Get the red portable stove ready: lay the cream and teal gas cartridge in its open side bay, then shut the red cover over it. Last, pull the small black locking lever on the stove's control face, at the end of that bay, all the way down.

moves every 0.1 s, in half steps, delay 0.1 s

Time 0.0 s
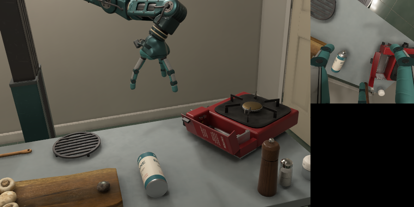C525 R495609523500600500598500522148t500416653i573542653m427542653e461545568

hold
R502498488498488494500
R503494470496470486500
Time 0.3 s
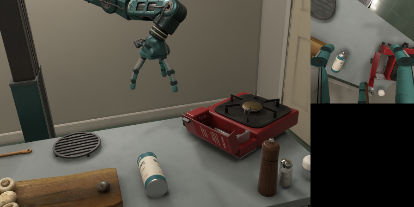C525 R495609523500600500597500522148t500416653i573542653m427542653e461545568

R499482450494448482500
R490464426492426482500
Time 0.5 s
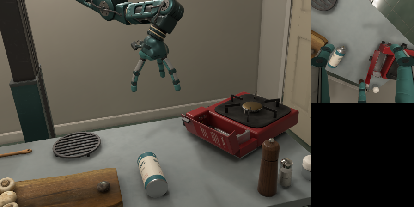C525 R495608519506600499593495535148t500416653i573542653m427542653e459551569

R478448411484416490500
R469434401474418499500
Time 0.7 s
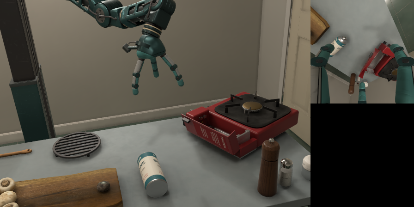C525 R494604510513599498579491561148t500416653i573542653m427542653e455557567

R463426401466428507500
R459420405462442513500
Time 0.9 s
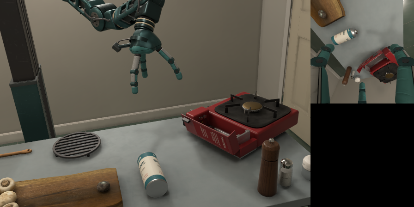C525 R491596500514599491558499581148t500416653i573542653m427542653e451559565

R456416411460458515500
R452412413458472513500
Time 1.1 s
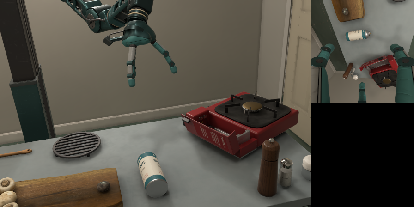C525 R485585487511597477538517591148t500416653i573542653m427542653e447560562

R454420427464486509500
R460438445472496503500
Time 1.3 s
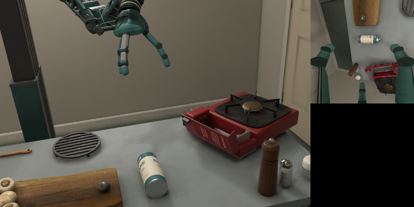C525 R480576479509593465532530590148t500416653i573542653m427542653e444560560

R475460465482500500500
R490484484492502500500
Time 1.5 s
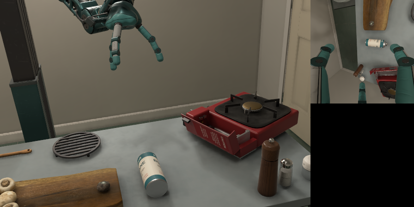C525 R477572475509591460532536588148t500416653i573542653m427542653e444560559

hold
R502500502
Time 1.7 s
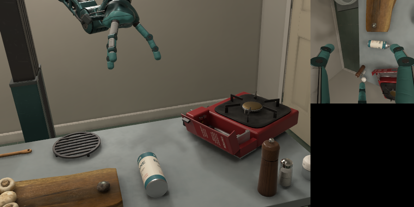C525 R476571474509590458532538587148t500416653i573542653m427542653e443560559

hold
hold
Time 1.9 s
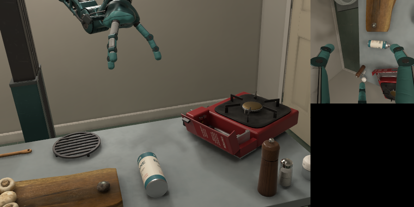C525 R477571474509590458532538587148t500416653i573542653m427542653e443560559

hold
R500504500
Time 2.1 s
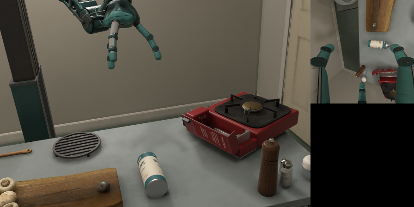C525 R477571474509590458532538587148t500416653i573542653m427542653e443560559

R500512500e500512500
R500522502e500522500
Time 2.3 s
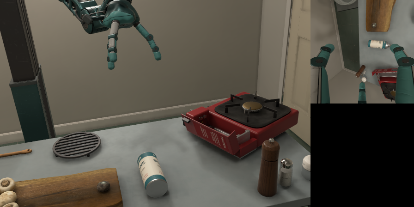C525 R477572474509590458532537587148t500416653i573542653m427542653e443560559

R500528502e500530500
R502534500e500534500
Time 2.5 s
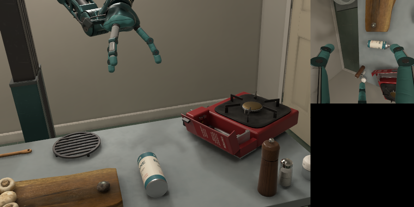C525 R477574474509590458532537587148t500416653i573542653m427542653e443562559

R500544500e500542500
R500550500e498546500
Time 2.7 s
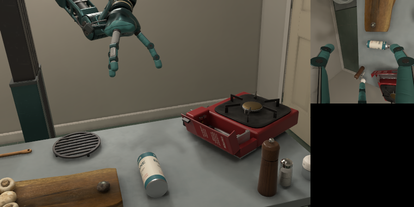C525 R477579474509590458532537587148t500416653i573542653m427542653e443566559

R500550500e498548502
R500548500e498546500
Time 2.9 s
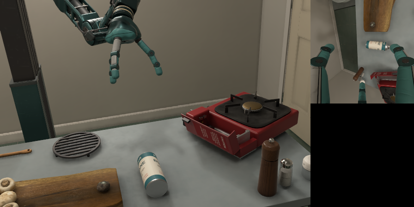C525 R477585474509590458532537587148t500416653i573542653m427542653e443573559

R500544500e500544500
R500542500e500542500
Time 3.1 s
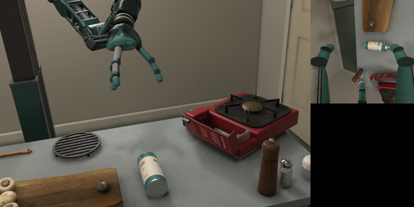C525 R477590474509590458532537587148t500416653i573542653m427542653e443578559

R500542500e500542500
R500540502e500542500
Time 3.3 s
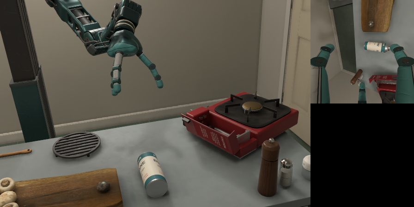C525 R477595474509590458532538587148t500416653i573542653m427542653e443582559

R500542502e500544500
R500544500e500544500
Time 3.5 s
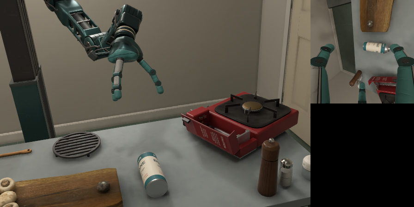C525 R477599474509590458532537587148t500416653i573542653m427542653e443587559

R500542500e500542500
R500540500e500540500
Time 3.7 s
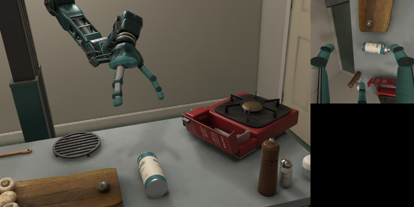C525 R477603474509590458532537587148t500416653i573542653m427542653e443589559

R500538500e500540500
R500542500e500542500
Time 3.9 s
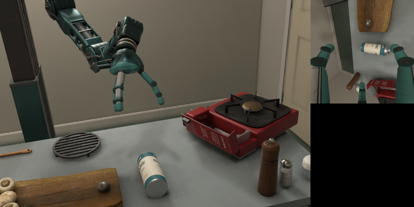C525 R477608474509590458532538587148t500416653i573542653m427542653e443595559

R500542500e500544500
R500544502e500546500
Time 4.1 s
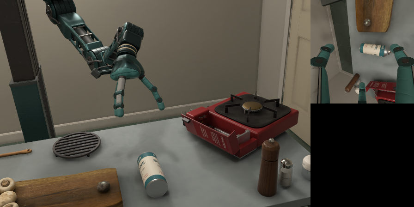C525 R477611474509590458532537587148t500416653i573542653m427542653e443598559

R500546502e498546500
R500544500e498544500
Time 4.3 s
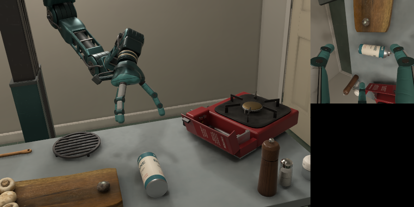C525 R477616474509590458532537587148t500416653i573542653m427542653e443602559

R500542500e500542500
R500540500e500542498
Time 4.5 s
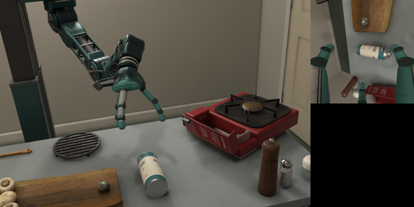C525 R477621474509590458532537587148t500416653i573542653m427542653e443607559

R500542500e500544500
R500544500e500544500
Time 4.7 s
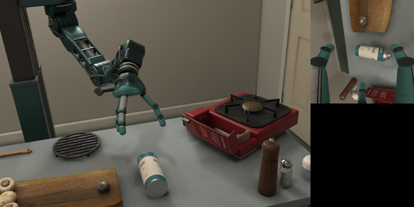C525 R477625474509590458532537587148t500416653i573542653m427542653e443611559

R500542500e498544500
R500544500e498544500
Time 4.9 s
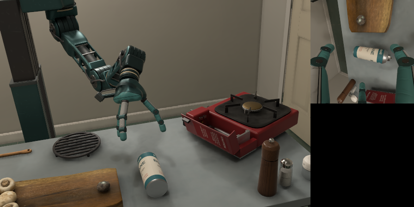C525 R477630474509590458532537587148t500416653i573542653m427542653e443616559

R500544500e498544500
R500542502e500542500
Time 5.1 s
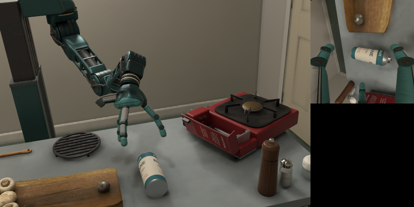C525 R477634474509590458532537587148t500416653i573542653m427542653e443621559

R500538502e500540500
R500540500e500540500
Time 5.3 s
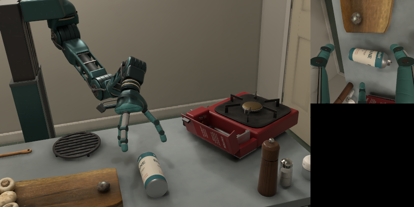C525 R477640474509590458532537587148t500416653i573542653m427542653e443627559

R500538500e500540498
R498532500e500538496
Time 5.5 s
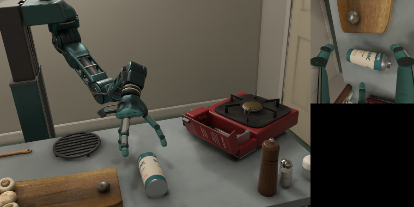C525 R477643474509590458532537587148t500416653i573542653m427542653e443629559

R500524500e500530496
R500514500e500518498
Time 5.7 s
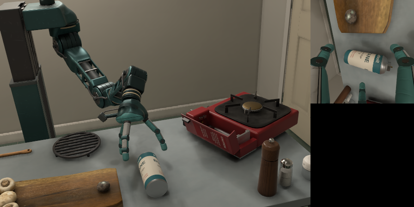C525 R477646474509590458532537587148t500416653i573542653m427542653e443633559

R500506500
hold
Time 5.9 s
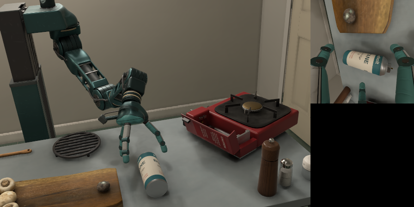C525 R477647474509590458532537587148t500416653i573542653m427542653e443636559

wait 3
Rt500503500i498499500
Rt500506502i491495503
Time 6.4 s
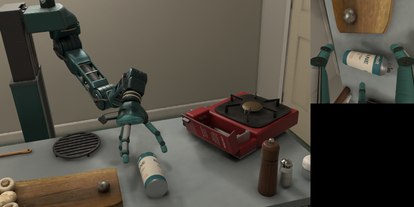C525 R477647474509590458532537587148t500416653i573542653m427542653e443636559

Rt500525507i483490505
Rt500525506i483490504
